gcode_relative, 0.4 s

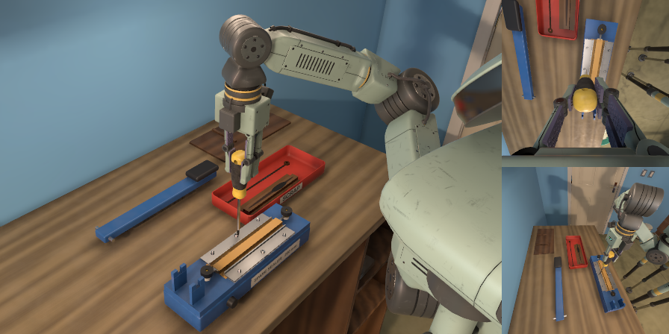R 575 136 244, 0 0 -100, -92 -39 -1, 31. Base. Camera -89 557 793, 68 -46 -57, -53 -84 4

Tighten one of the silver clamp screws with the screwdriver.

G91 G1 X-0.1 Y0.9 Z0.0 A0.0 B0.0 C-13.2 S21.6
